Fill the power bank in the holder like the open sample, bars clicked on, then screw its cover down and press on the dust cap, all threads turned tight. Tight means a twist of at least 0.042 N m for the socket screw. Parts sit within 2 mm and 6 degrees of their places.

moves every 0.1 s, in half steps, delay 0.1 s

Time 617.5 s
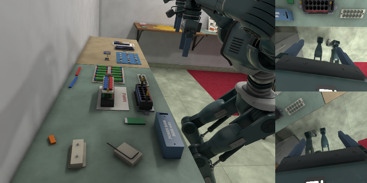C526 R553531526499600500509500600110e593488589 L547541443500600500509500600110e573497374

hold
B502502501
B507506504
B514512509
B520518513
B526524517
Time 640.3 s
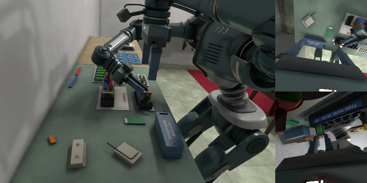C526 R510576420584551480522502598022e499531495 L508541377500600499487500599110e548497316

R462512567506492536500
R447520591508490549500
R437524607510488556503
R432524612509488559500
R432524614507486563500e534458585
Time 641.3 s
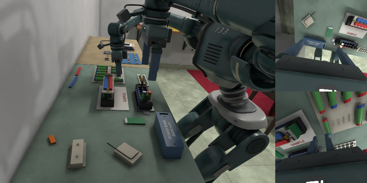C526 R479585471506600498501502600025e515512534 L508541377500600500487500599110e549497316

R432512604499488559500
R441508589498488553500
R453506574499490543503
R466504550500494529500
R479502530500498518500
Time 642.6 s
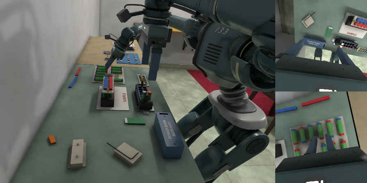C526 R460587501450586494488500599028e538520556 L508541377500600499487500599110e549497316

R500516498
R500524498e493498496
R500528500
R500526500
R500520500
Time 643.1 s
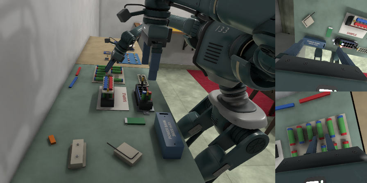C526 R460593501450586494488500599028e536520555 L508541377500600499487501599110e548497316

R500510500
hold
R500500500
R500500500500500500483
hold
hold
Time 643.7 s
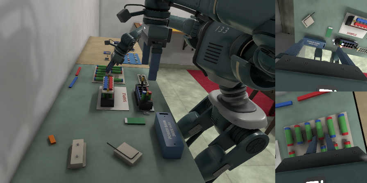C526 R460595501450586494488500599025e536521555 L508541377500600499487500599110e548497316

hold
hold
R500500500500500500493
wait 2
R500488500
R502474498
R508458493499504496500
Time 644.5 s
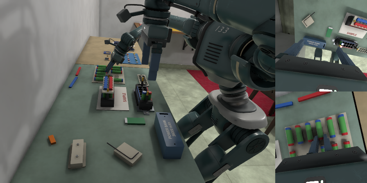C526 R460593501450586494488500599017e536521555 L508541377500600499487500599110e548497316

R516452483499508487500
R531460464499516477500
R547474445498526465500
R563480428496534452500e438468449
R574480414494538443500e433468440
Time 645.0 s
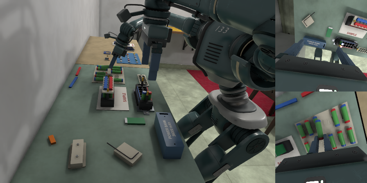C526 R468583491469595498504503600017e532516552 L508541377500600499487501599110e548497316

R583478404489542440500e438476437
R584476400485542439500e451488446
R584474398479542440500e462500457
R583472393474544441500e472512469
R579470393469544446500e482522482
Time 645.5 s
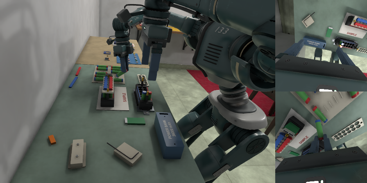C526 R491577465522597486543503590017e517511537 L508541377500600499487500599110e549497316

R578470390463544447500e491528494
R573468391459544452500
R569466394459542456500
R557470408461538463500
R545476426466532470500
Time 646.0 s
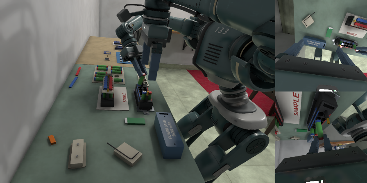C526 R511568436548567444575502566017e514519535 L508541377500600500487500599110e549497316

R530492447476524478500
R518510465485516486500
R510522482491508494500
R503524495
R500516500
